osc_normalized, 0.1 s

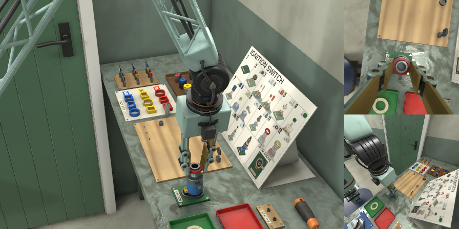R 678 266 108, -1 21 -98, 100 0 -1, 40. Base. Camera 348 -676 938, 23 80 -55, 96 -28 -2

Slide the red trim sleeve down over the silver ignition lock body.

[-0.003, 0.001, -0.003, 0.000, 0.000, 0.000, 0.60, 0.000, 0.000, 0.000]
